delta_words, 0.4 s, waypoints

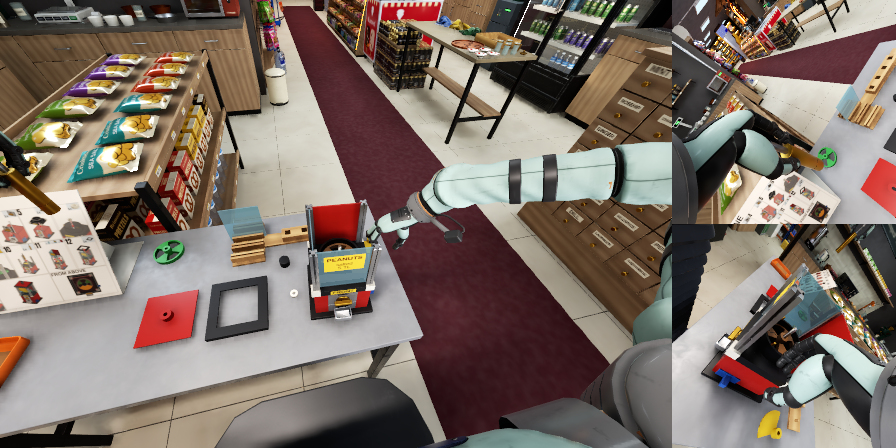R 123 465 342, 0 100 1, -100 0 8, 32, tips 12 17 105, 18 62 105, 4 62 106. L -487 237 300, 0 100 0, -6 0 -100, 12, tips 12 -26 104, 18 -52 105, 3 -49 105. Base. Head -12 45. Camera 670, 1 75 66, 100 -1 0

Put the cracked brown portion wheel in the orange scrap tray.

R left 91 up 45 near 5 ccw 11 close 1t500500500i500500500m500500500 L left 1 away 1 close 12t503485495i499513495m501503498 B500500500 E501500
